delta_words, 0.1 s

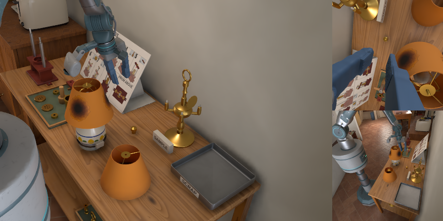R -137 659 1065, 19 97 13, -79 23 -57, 30. Base. Camera 948, 4 59 80, 100 -7 0

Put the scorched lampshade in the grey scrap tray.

R left 32 up 18 near 13 tipaway 1 cw 17 tipright 2 B500500500
